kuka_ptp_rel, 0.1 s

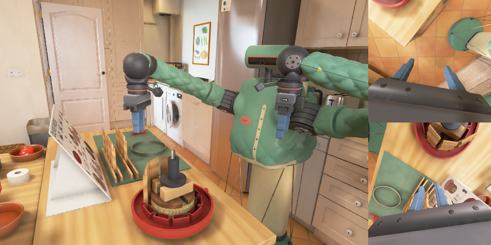R joints 117 25 -102 89 -66 90 -64, 806 -10 234, 0 0 -100, 81 58 0, 26. L joints 126 72 -94 132 118 -105 -8, 493 341 261, 0 0 -100, -94 -34 0, 76. Torso joints 545. Base. Camera 1151 673 476, -60 -75 -28, -79 62 2

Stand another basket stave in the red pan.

R: PTP_REL {A1 0.50, A2 1.69, A3 -1.16, A4 -0.27, A5 0.13, A6 -0.09, A7 5.34}
